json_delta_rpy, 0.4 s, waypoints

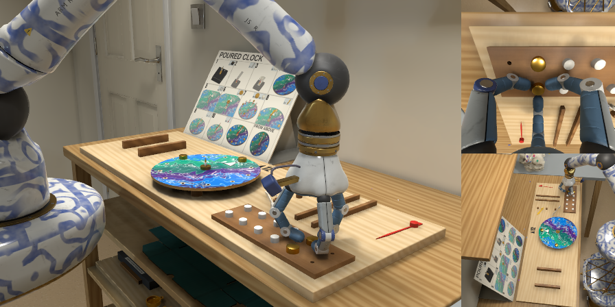R 426 -342 25, 0 0 -100, 50 87 0, 27, tips 0 -22 132, 19 10 132, -18 11 132. Base. Camera -52 -783 355, 57 78 -28, 81 -59 -1

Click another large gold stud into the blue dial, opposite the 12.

{"arm": {"position": {"x": 0.1, "y": 0.0, "z": 0.8}, "grip": 0.10, "thumb": {"thumb_x": 0.0, "thumb_y": 7.4, "thumb_z": 0.0}, "index": {"index_x": -6.2, "index_y": -3.2, "index_z": 0.1}, "middle": {"middle_x": 6.2, "middle_y": -3.5, "middle_z": 0.0}}, "base": {"forward": 0.0, "left": 0.1, "turn_left": 0.0}}
